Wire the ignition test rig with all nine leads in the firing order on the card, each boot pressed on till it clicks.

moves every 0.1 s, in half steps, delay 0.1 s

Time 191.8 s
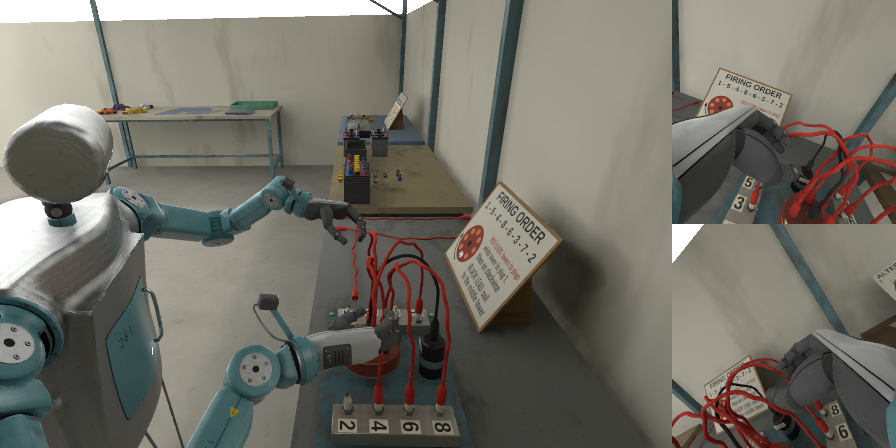C524 R513595386539516591592493462029t515525624i521569625m504569625e443616293 L507595462543547423411506454029t515475624i521431626m504431625e414616518

R500404500 L500402500
R500424500 L500422500
R500448500 L500448500
R500474500 L501474499
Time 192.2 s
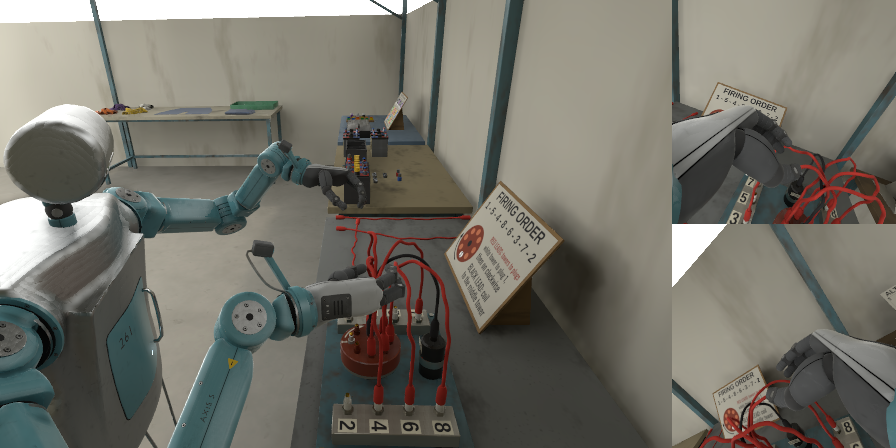C524 R514577386539516591592493462029t515525624i521569625m504569625e449608295 L507577462543547423411506454029t515475624i521431626m504431625e422608517

hold
hold
hold
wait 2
B499502498
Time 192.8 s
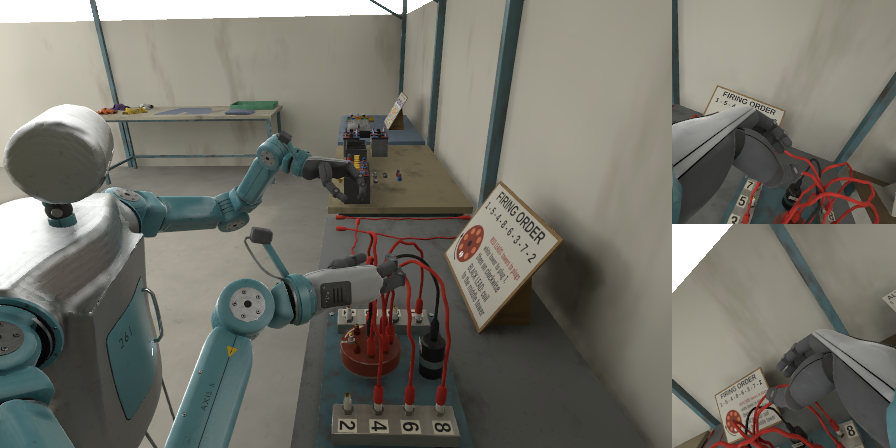C524 R513575386539516591592493462029t515525624i521569625m504569625e449607295 L507575462543547423411506454029t515475624i521431626m504431625e422607517

B497508495
B495514492
B493520489
B492526485
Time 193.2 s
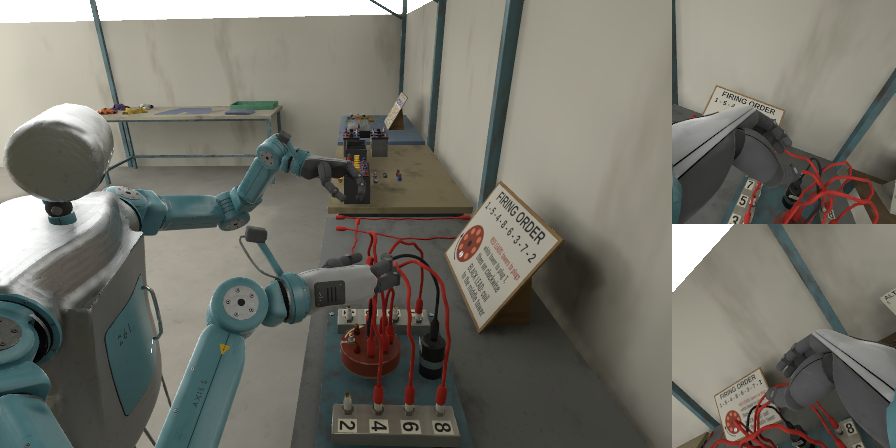C524 R510575388541516590591493460029t515525624i521569625m504569625e444607298 L506575464542547422410506456029t515475624i521431626m504431625e422607521

B490532481
B489536478
B487541476
B486546473
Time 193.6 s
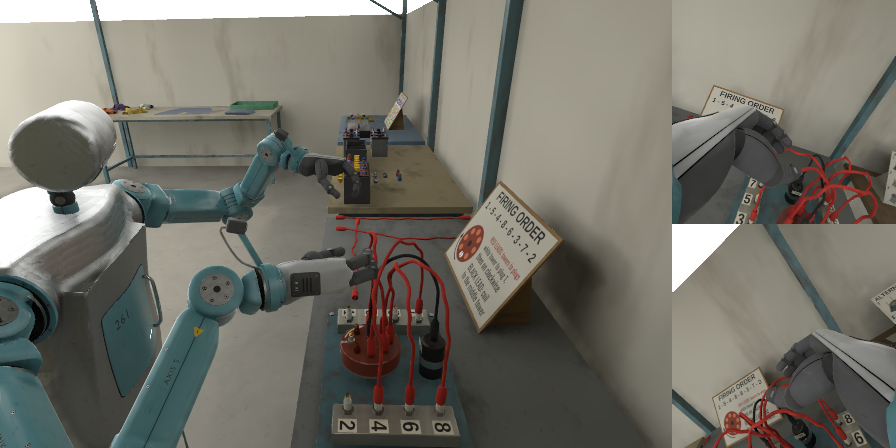C524 R503575393547516587588493454029t515525624i521569625m504569625e431607308 L503575469536547420408506462029t515475624i521431626m504431625e423607532

B484550471
B483554468
B482558466
B482561464
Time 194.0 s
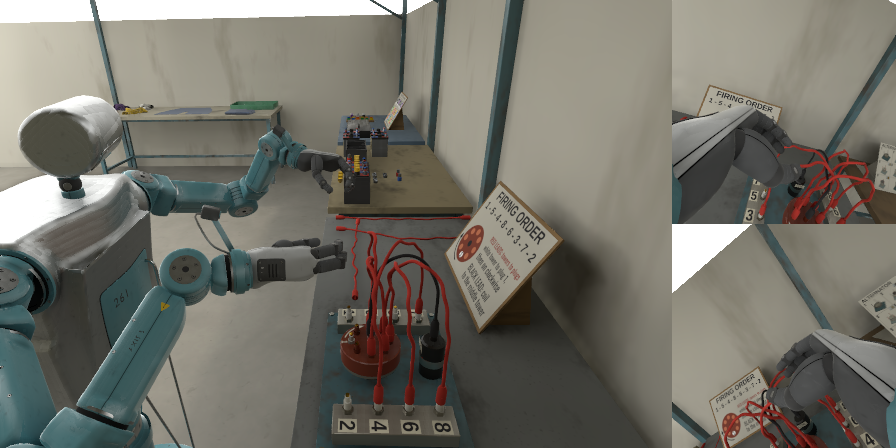C524 R491575403555516582584493445029t515525624i521569625m504569625e411607325 L499575478529547417405506471029t515475624i521431626m504431625e425607548

B481564463
R501500501 B481566462
B480568460
B479569459
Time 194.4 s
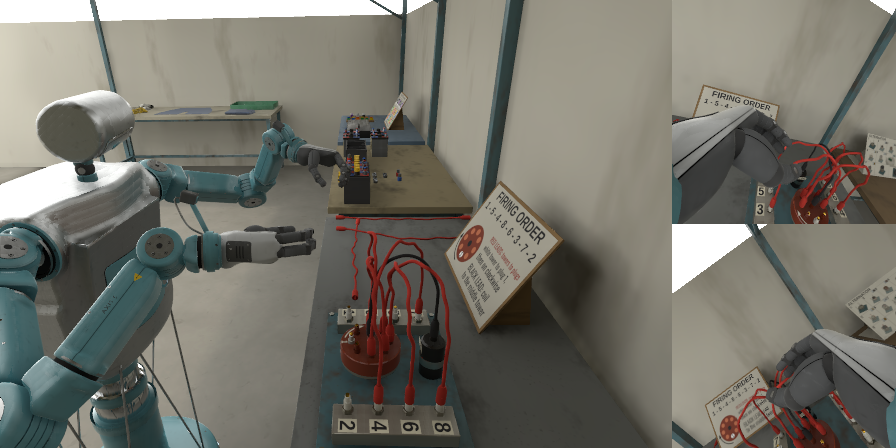C524 R479575416564516575577493436029t515525624i521569625m504569625e391607347 L495575490519547414402506482029t515475624i521431626m504431625e430607567

B479570459
B479570459
B480570459
B480569460
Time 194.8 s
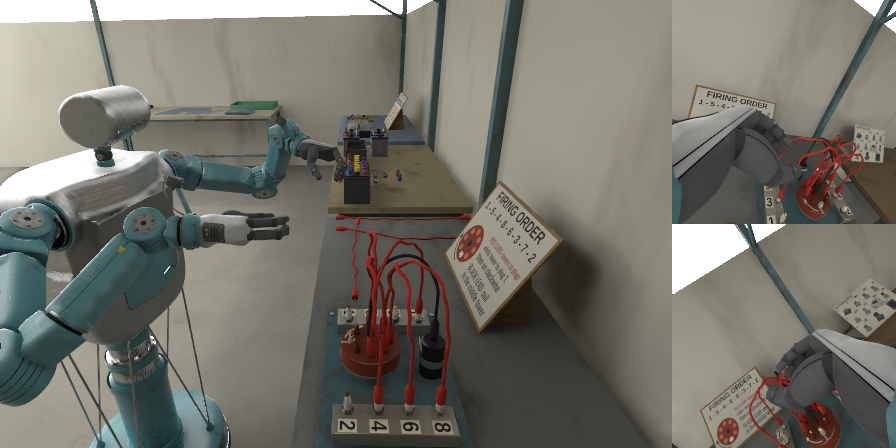C524 R467575431573516566568493427029t515525624i521569625m504569625e371607374 L493575502508547412400506495029t515475624i521431626m504431625e438607587

B480568460
B480566461
B481564462
B481561464
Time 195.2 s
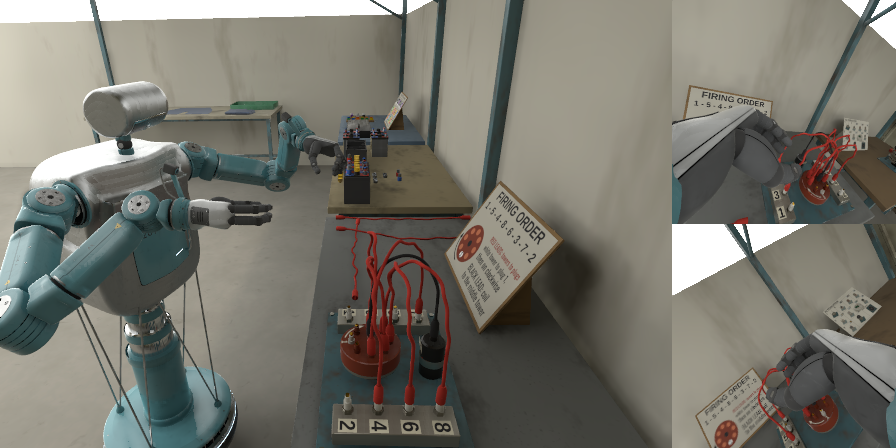C524 R458575446580516557559493419029t515525624i521569625m504569625e356607401 L492575514497547412400506507029t515475624i521431626m504431625e448607605

B482558466
L500500500 B483555468
B485551471
B486546473
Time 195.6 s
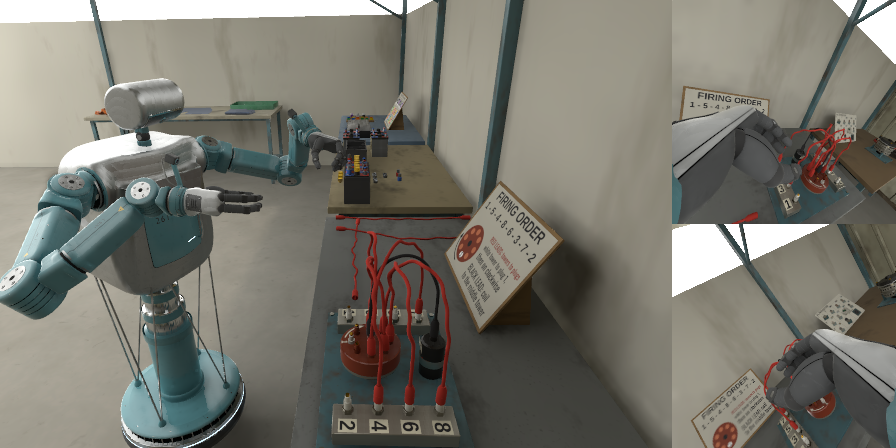C524 R452575460586516549551493414029t515525624i521569625m504569625e346607426 L492575525489547412402506516029t515475624i521431626m504431625e457607619

B487541475
B488537478
B490532482
B492526485
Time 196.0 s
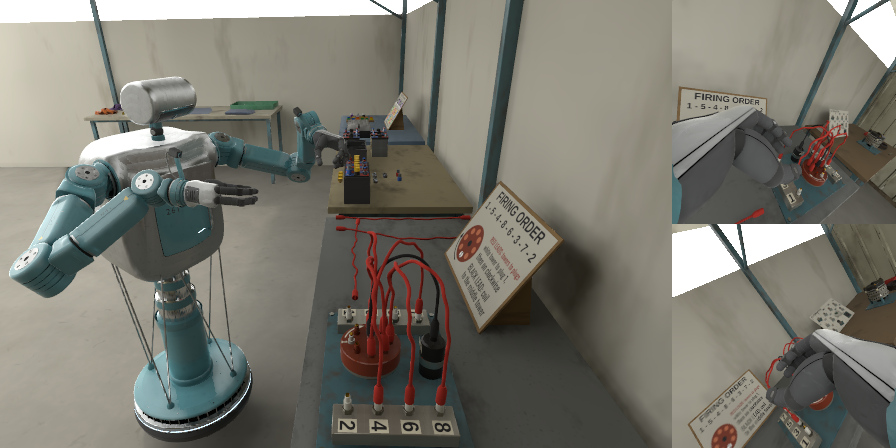C524 R449574470589516543545493411029t515525624i521569625m504569625e340607443 L493575532483547413403506523029t515475624i521431626m504431625e464607628

B493520488
B495514491
B497509495
hold
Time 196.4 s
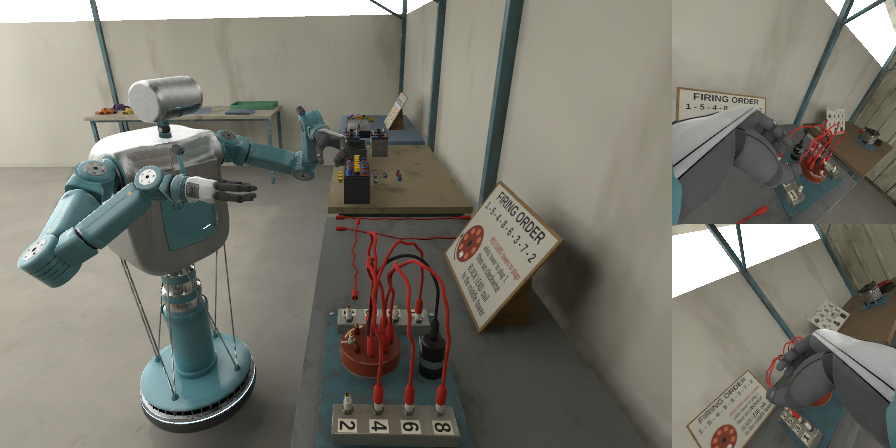C524 R447574474590516541542493410029t515525624i521569625m504569625e338607450 L493575534480547414404506526029t515475624i521431626m504431625e468607632

hold
hold
hold
hold
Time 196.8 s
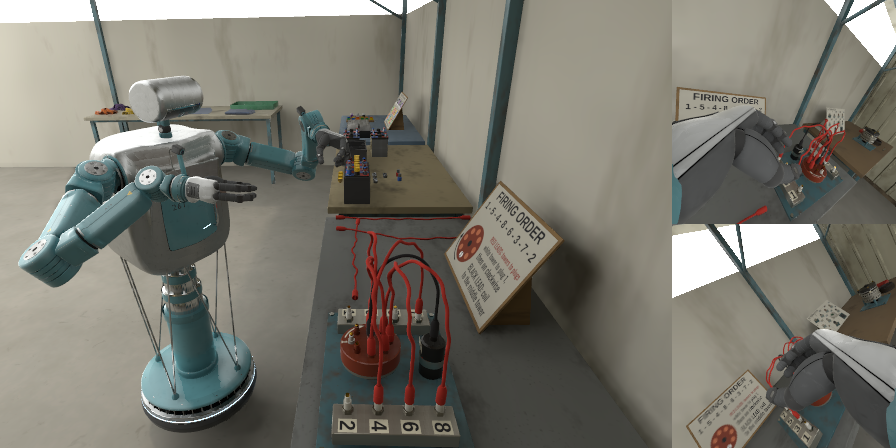C524 R447575474590516541542493410029t515525624i521569625m504569625e338607450 L494575534480547414404506526029t515475624i521431626m504431625e468607632

L505504527507508498500t500501500i500499500m500498500
L510510551514518497500
L515516572518524495500
L515522577520528494500
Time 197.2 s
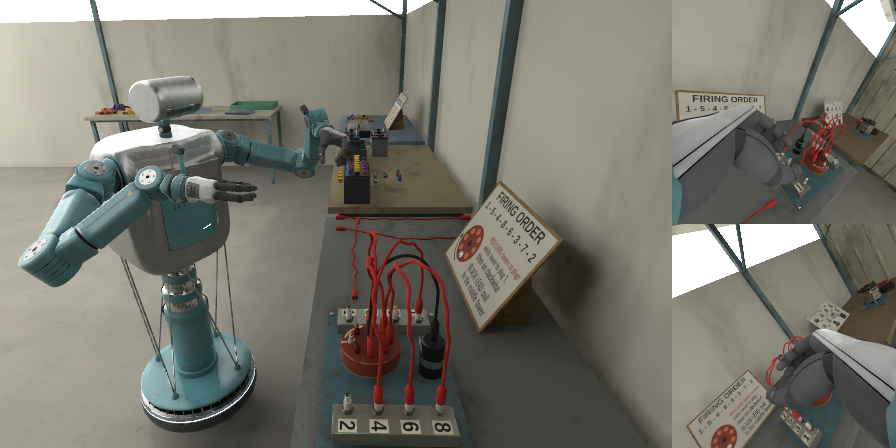C524 R447575474590516541542493410029t515525624i521569625m504569625e338607450 L495577544473555421407506536031t515476624i521430626m504430625e467605639

L515526580520530491500
L514530582521530490500
L515534580521530490500
L513536579521532490500
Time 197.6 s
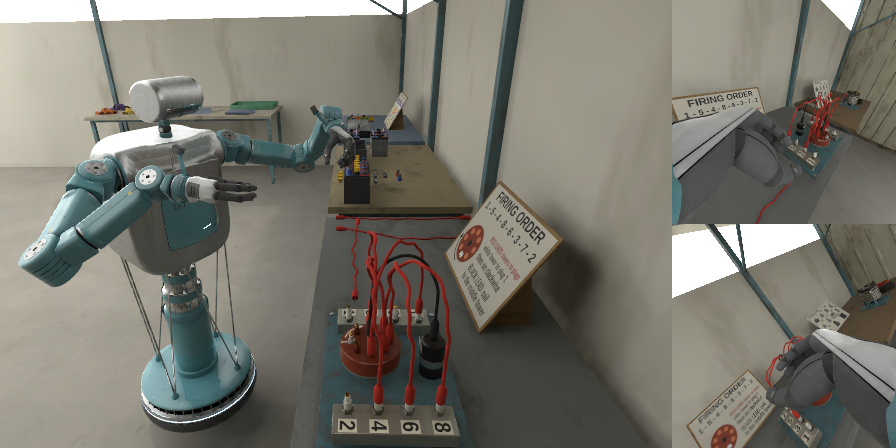C524 R447575474590516541542493410029t515525624i521569625m504569625e338607450 L498584561462567437417505556031t515476624i521430626m504429625e464603649

L512540575521532487500
L510542573519532485500
L512544572518530484500
L513546570518530484500
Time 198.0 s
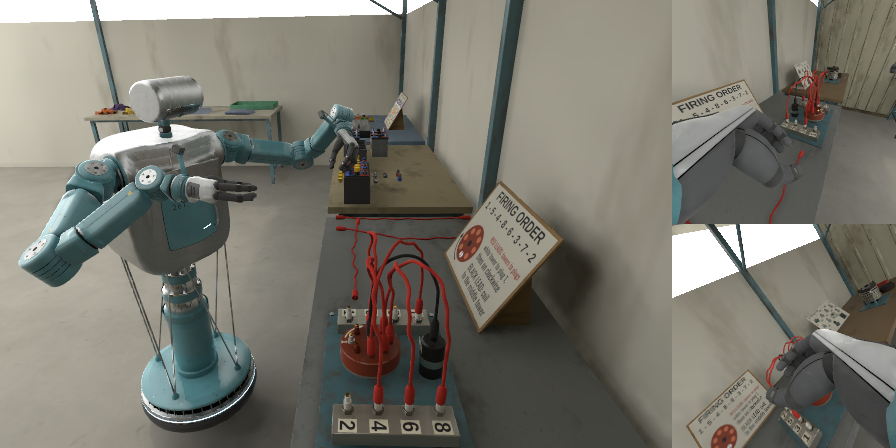C524 R448575474590516541542493410029t515525624i521569625m504569625e338607450 L500593578457579456433504574031t515476624i521430626m504429625e462602654

L512548569517532483500
L509550566515532484500
L509550563514532483500
L509552561514532480500
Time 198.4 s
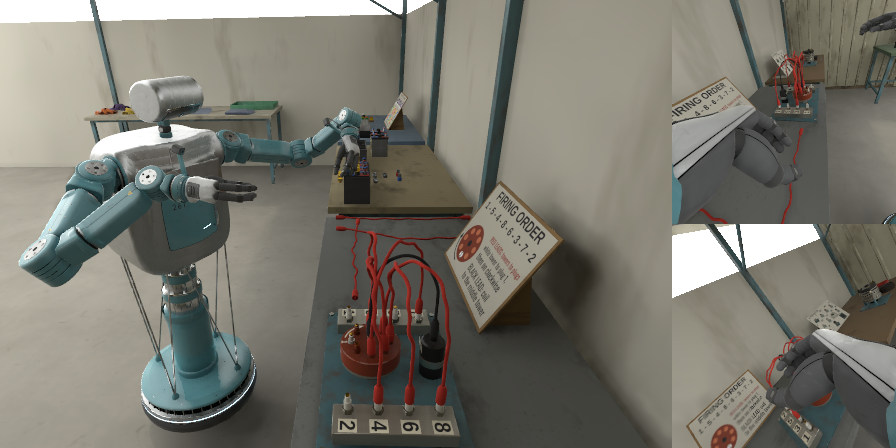C524 R448575474590516541542493410029t515525624i521569625m504569625e338607450 L502604592459588475452503587031t515476624i521430626m504429625e460601658

L507554559512532478500
L506556558511530480500
L506558555509532481500
L506558552508532480500
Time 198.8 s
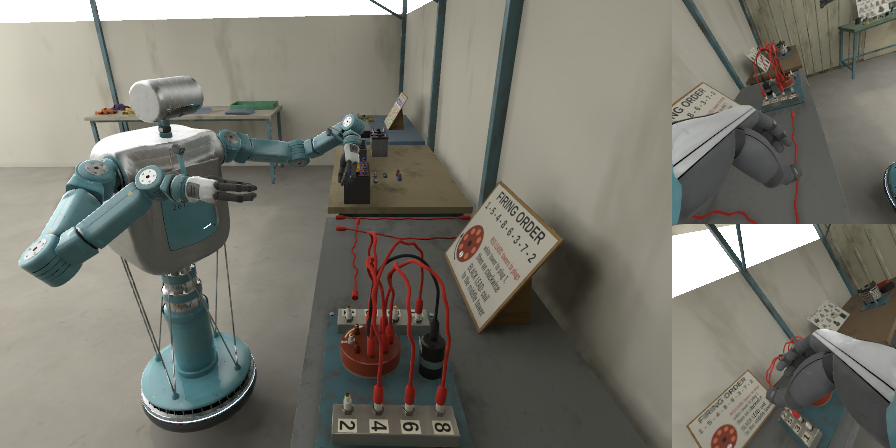C524 R447575474590516541542493410029t515525624i521569625m504569625e338607450 L504616605468594490473502596031t515476624i521430626m504429625e458602662

L506560549506532479500
L504560548505532477500
L503562544504532479500
L503562541502532480500
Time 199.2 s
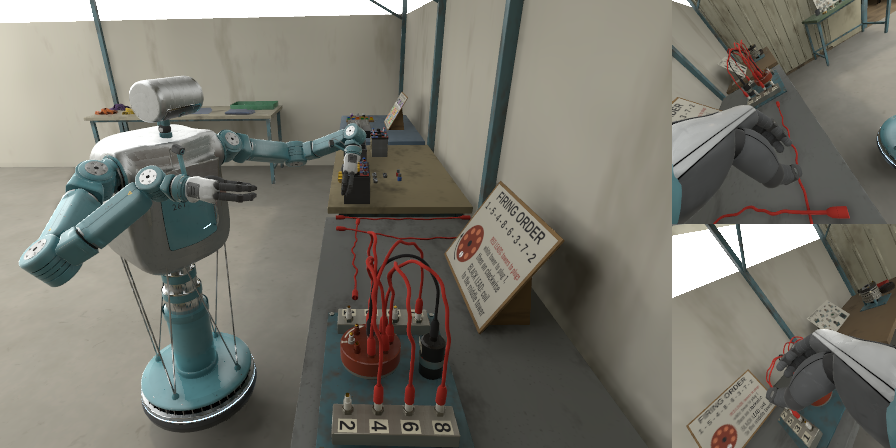C524 R447575474590516541542493410029t515525624i521569625m504569625e338607450 L505629616482598499496501600031t515476624i521430626m504429625e454604666

L502564538501532479500
L501566534499532477500
L499564527498530479500
L501564520498528482500
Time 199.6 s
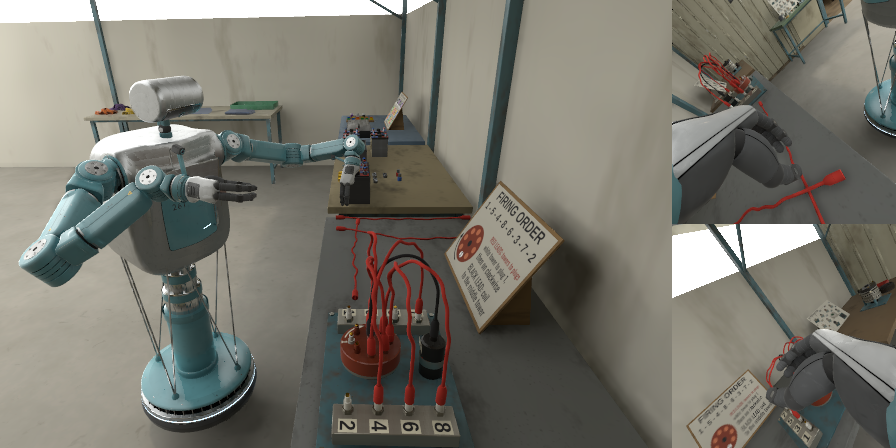C524 R447575474590516541542493410029t515525624i521569625m504569625e338607450 L506643623498600500519500598031t515476624i521430626m504429625e450607669

L500564511497522486500
L500562506498514493500
L500540503
hold
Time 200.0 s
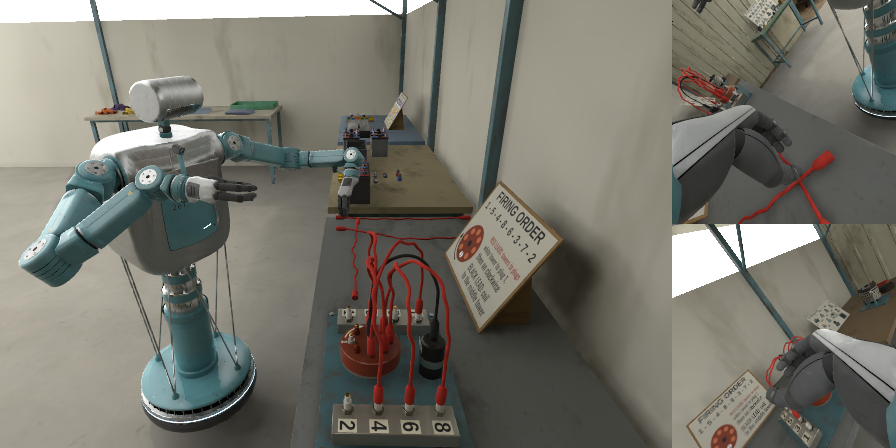C524 R448575474590516541542493410029t515525624i521569625m504569625e338607450 L507654625504600499530500595031t515476624i521430626m504429625e449611669

L499502501
hold
hold
L496508502
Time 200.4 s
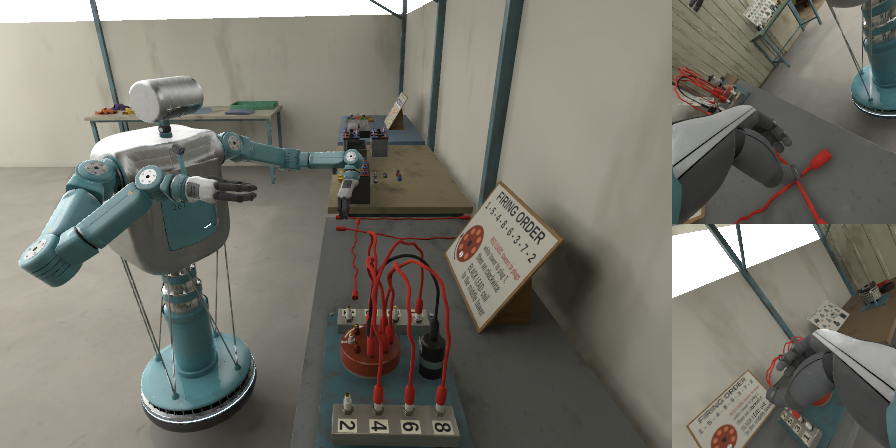C524 R448575474590516541542493410029t515525624i521569625m504569625e338607450 L506655625504600499530500595031t515476624i521430626m504429625e449611669

L490520505501500501500
L483534509502500504500e490502510
L481546512502500507500
L483550509
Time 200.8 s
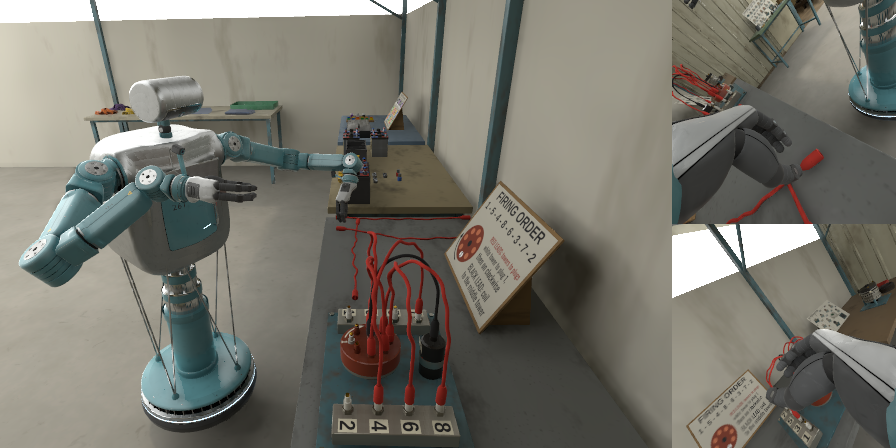C524 R448575474590516541542493410029t515525624i521569625m504569625e338607450 L503661627501600500530500595031t515476624i521430626m504429625e447612670

L492546503
L496540502
L500532500
L500522500
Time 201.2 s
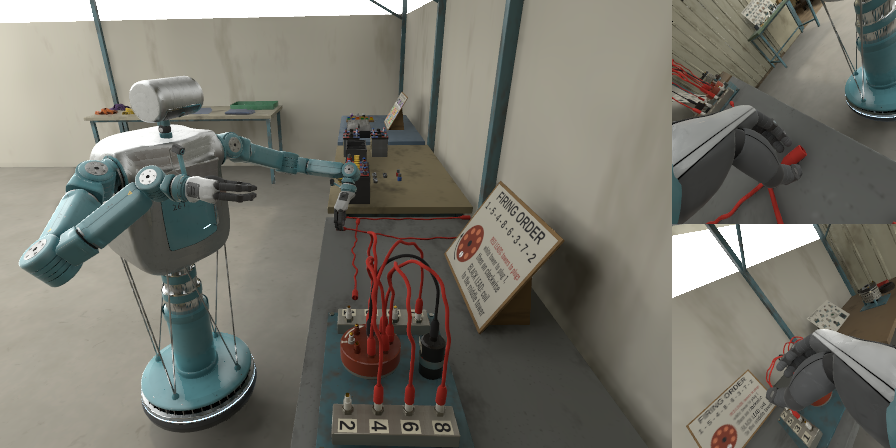C524 R448575474590516541542493410029t515525624i521569625m504569625e339607450 L502670627500600500530500595031t515476624i521430626m504429625e446615669

L501512501
hold
L500502500
hold
Li499499500
Lt500498500i500503500m500503500
Lt500496500i500505500m500505500
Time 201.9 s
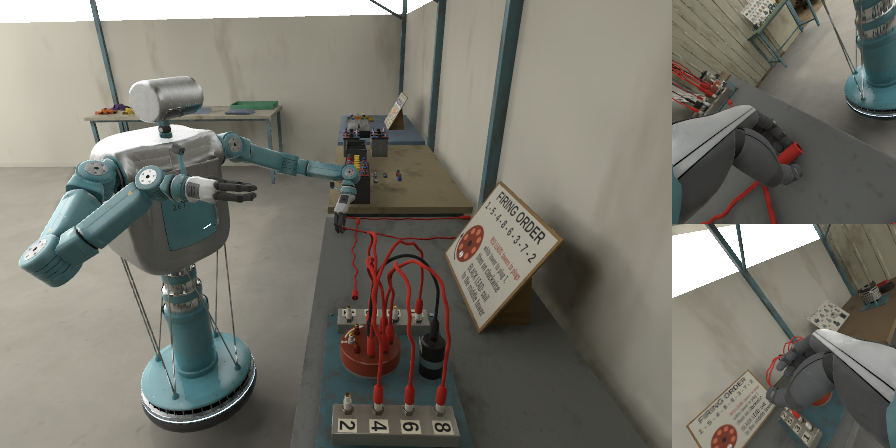C524 R447575474590516541542493410029t515525624i521569625m504569625e338607450 L502671627500600500530500595031t515476624i521430625m504430625e446616669

Lm500505500
Lt500496501i500506500m500505500
Li500507500m500505500
Lt500496500i500507499m500505500
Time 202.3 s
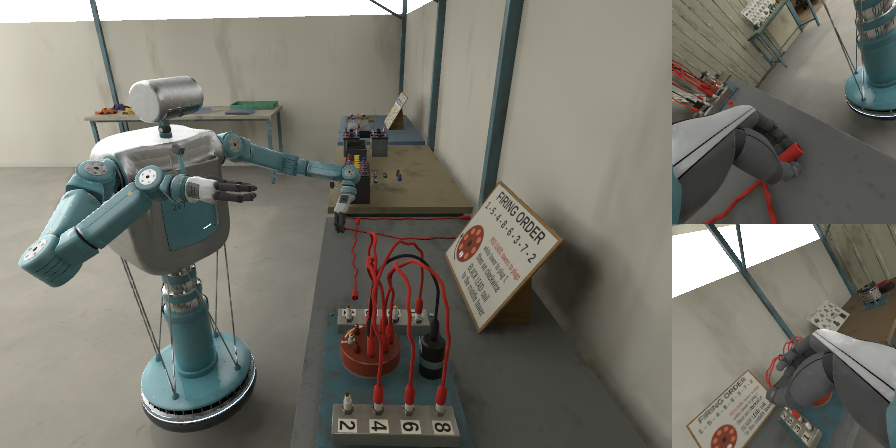C524 R447575474590516541542493410029t515525624i521569625m504569625e338607450 L502671627500600499530500595021t515471625i522434626m504437625e446616669

Lt500494500i500509499m500505500
Lt500494500i500507500m500506500
Lt500496499i499502499m500502499
Lt501488496i499507497m500504498
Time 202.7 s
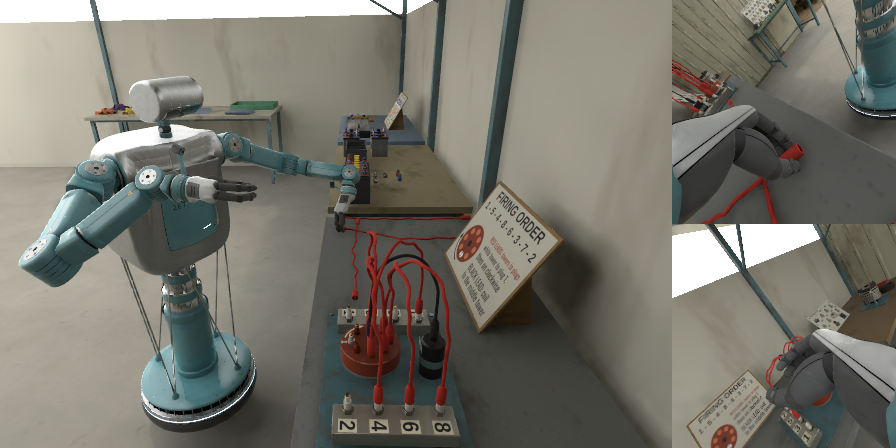C524 R447575474590516541542493410029t515525624i521569625m504569625e339607450 L502671627501600500530500595014t515470625i522440626m504440626e446616669

Lt502480493i499511495m501506497
Lt502478492i499513495m501507497
Lt502478492i499514495m501508496
hold
